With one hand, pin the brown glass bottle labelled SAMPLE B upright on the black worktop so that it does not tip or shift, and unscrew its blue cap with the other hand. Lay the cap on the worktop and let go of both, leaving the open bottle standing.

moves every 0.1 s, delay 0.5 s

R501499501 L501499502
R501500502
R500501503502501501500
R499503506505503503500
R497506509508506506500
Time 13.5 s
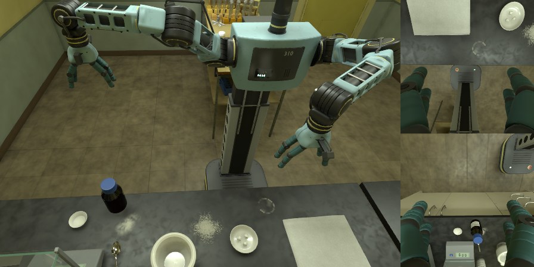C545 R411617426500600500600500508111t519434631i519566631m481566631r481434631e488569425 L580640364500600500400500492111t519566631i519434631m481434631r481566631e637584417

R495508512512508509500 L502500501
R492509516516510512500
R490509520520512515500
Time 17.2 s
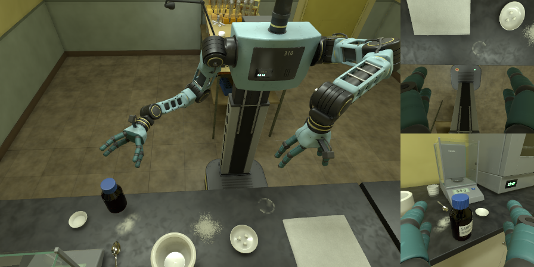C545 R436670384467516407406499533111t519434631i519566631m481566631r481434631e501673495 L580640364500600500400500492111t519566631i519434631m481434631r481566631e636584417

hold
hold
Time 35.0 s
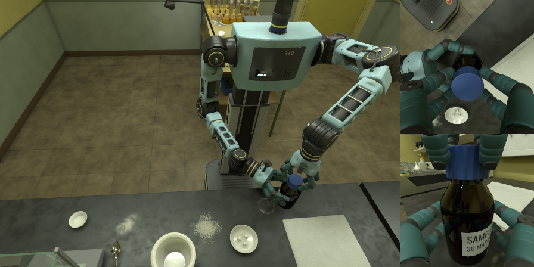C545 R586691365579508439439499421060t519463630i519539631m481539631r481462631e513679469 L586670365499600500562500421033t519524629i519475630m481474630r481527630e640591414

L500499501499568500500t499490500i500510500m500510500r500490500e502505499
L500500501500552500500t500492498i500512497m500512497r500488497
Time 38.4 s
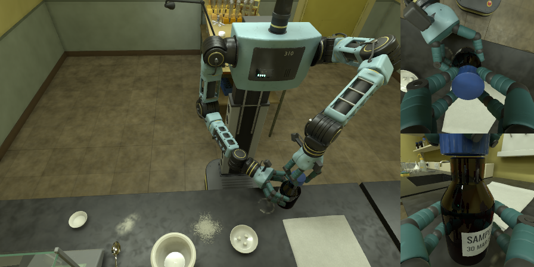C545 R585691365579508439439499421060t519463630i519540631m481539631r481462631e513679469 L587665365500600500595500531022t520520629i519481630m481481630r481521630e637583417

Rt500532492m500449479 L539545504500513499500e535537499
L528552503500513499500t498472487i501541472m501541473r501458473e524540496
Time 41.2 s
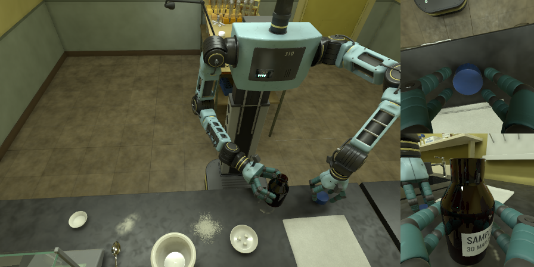C545 R567685363570509429429500430060t519463630i519539631m481539631r481462631e505678476 L620694368500600500599500488048t518533631i519468631m481468631r481532631e666602419

R428499495499517500500e496497509 L514478514501501499500
R428500496500517500500e498498507 L508489508
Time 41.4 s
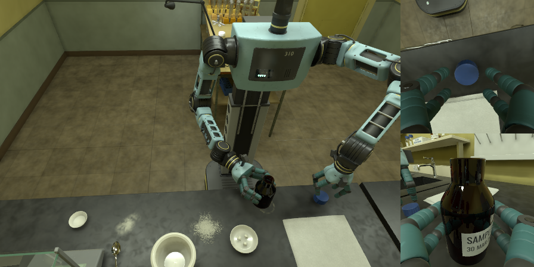C545 R555685361563509423422500437060t519463630i519539631m481539631r481462631e502677479 L622685369500600500599500488052t519534631i519466631m481466631r481534631e670597423

R428500496500517500500e497498505 L503496504
R428500497500517500500
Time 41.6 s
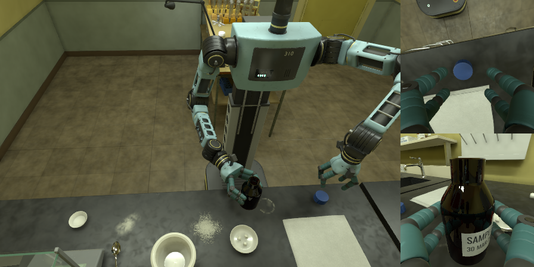C545 R543685359555509417417500445060t519463630i519539631m481539631r481462631e500676482 L625676373500600500599500488057t518537631i519463631m481464631r481536631e675593427

R428500499500517500500
R428499500500517500500
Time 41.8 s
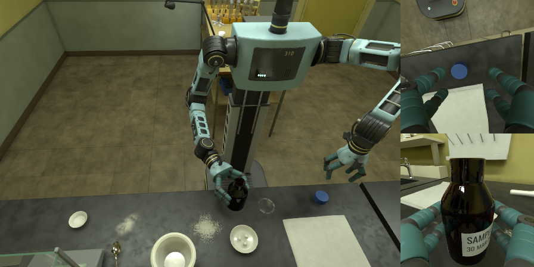C545 R534684358549509413413500451060t519463630i519539631m481539631r481462631e499676482 L628671375499600499599501488061t519539631i519461631m481461631r481538631e677592429

R428499501500518500500
R428499501500518500500
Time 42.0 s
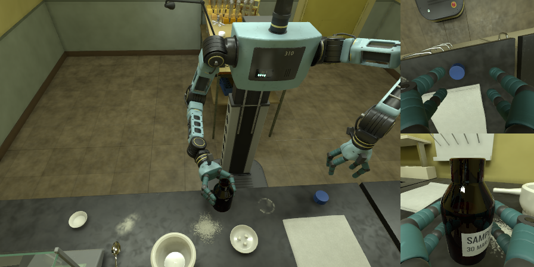C545 R519684357539508408408500461060t519463630i519539631m481539631r481462631e498675484 L629669377500600500599500487063t519539631i519460631m481460631r481539631e679591431

R428499502500518500500
R428499503500517500500
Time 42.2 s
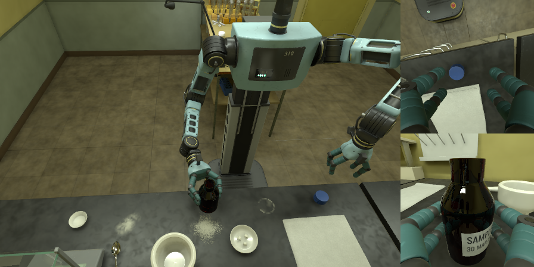C545 R506685356530509405405500470060t519463630i519539631m481539631r481462631e497675485 L629669377500600500599500487063t519540631i519460631m481460631r481540631e679591431

R428499504500517501500
R428499504499517501500
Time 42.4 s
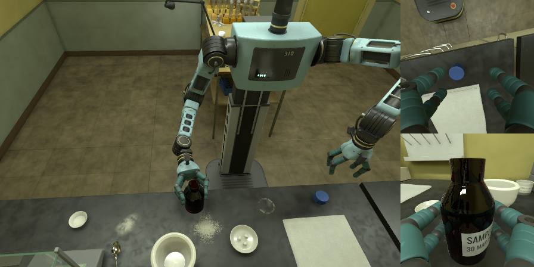C545 R497685356523509403403500477060t519463630i519539631m481539631r481462631e496675485 L629669377500600500599500487063t519540631i519460631m481460631r481540631e679591431

R429500505499517500500
R433499505500516500500
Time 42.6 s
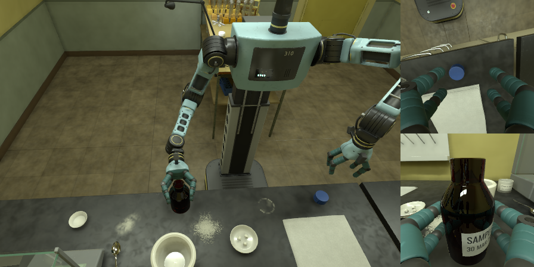C545 R482685355511509401401500489060t519463630i519539631m481539631r481462631e495674484 L629669377500600500599500487063t519540631i519460631m481460631r481540631e679591431

R439501505500515500500
R448502504500513500500
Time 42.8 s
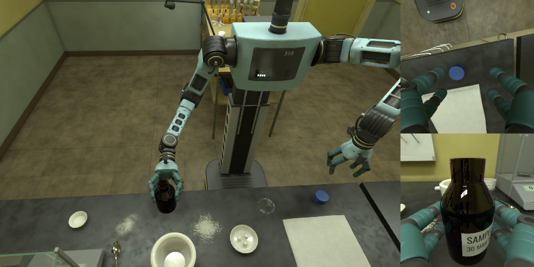C545 R470684356501509400400500499060t519463630i519539631m481539631r481462631e493674483 L629669377500600500599500487063t519540631i519460631m481460631r481540631e679591431

R458505504500511500500
R468508503500508500500
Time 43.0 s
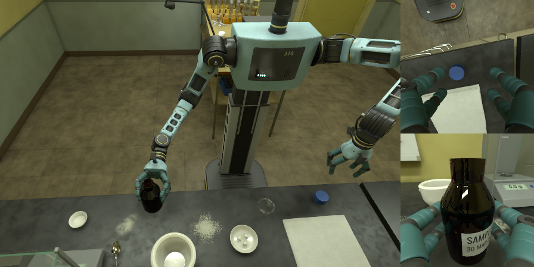C545 R457684356492508401400500508060t519463630i519539631m481539631r481462631e492674480 L629669377500600500599500487063t519540631i519460631m481460631r481540631e679591431

R479511502500506500500
R489512502
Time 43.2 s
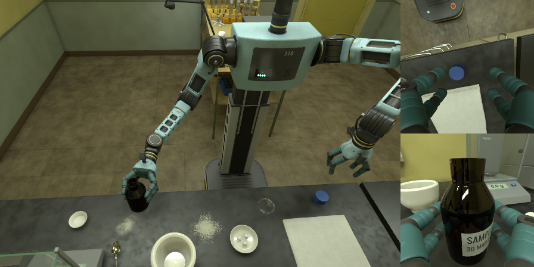C545 R446684356483508402401500517060t519463630i519539631m481539631r481462631e491674477 L629669377500600500599500487063t519540631i519460631m481460631r481540631e679591431

R496511502
R500508502
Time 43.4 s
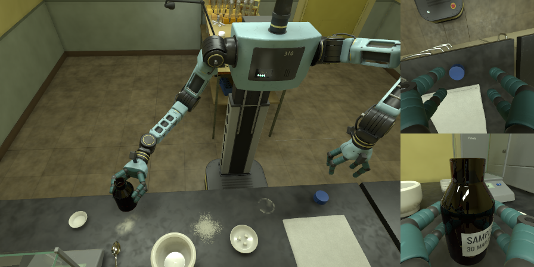C545 R437685357476508403403500524060t519463630i519539631m481539631r481462631e490674475 L629669377500600500599500487063t519540631i519460631m481460631r481540631e679591431

R501504501
R501502501
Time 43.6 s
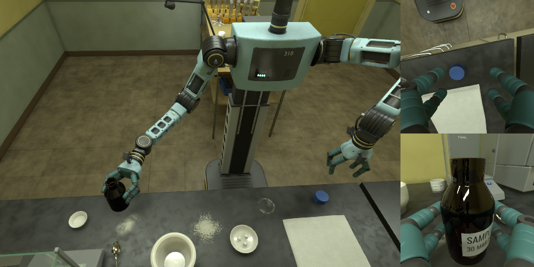C545 R431687357472508404404500528060t519463630i519539631m481539631r481462631e491674472 L629669377500600500599500487063t519540631i519460631m481460631r481540631e679591431

hold
hold
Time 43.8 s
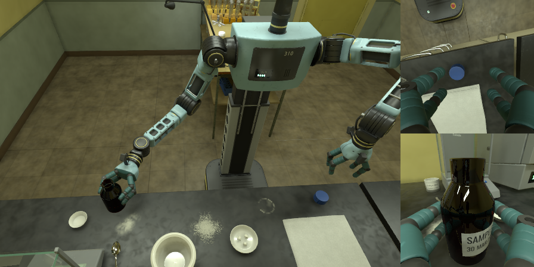C545 R430688357471508405404500530060t519463630i519539631m481539631r481462631e492675471 L629669377500600500599500487063t519540631i519460631m481460631r481540631e679591431

hold
hold
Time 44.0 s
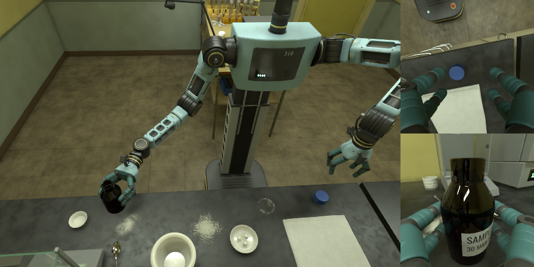C545 R429690357470508405405500530060t519463630i519539631m481539631r481462631e493675469 L629669377500600500599500487063t519540631i519460631m481460631r481540631e679591431

R501499501
L502500502
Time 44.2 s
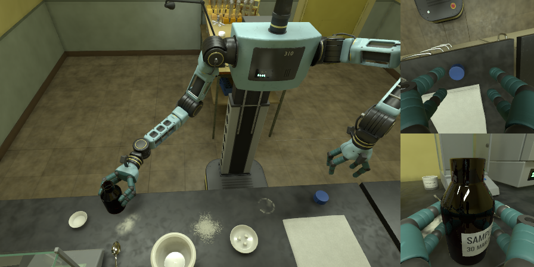C545 R429691357470508405405500530060t519463630i519539631m481539631r481462631e493675469 L629669377500600500599500487063t519540631i519460631m481460631r481540631e679591431

hold
hold
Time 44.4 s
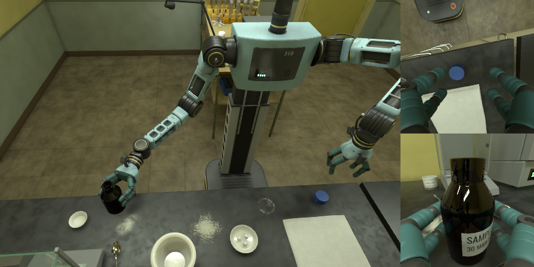C545 R429691357470508405405500530060t519463630i519539631m481539631r481462631e493675469 L629669377500600500599500487063t519540631i519460631m481460631r481540631e679591431

hold
hold
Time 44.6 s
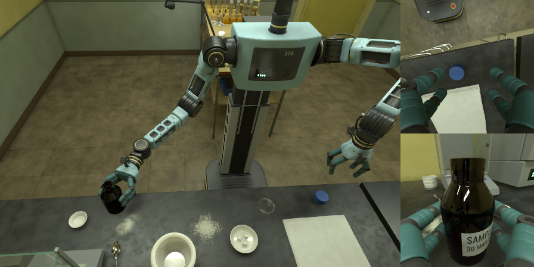C545 R429691357470508405405500530060t519463630i519539631m481539631r481462631e493675469 L629669377500600500599500487063t519540631i519460631m481460631r481540631e679591431

Rt500517498i500472494m500472494r500527494
Rt500501500i500501500m500501500r500501500
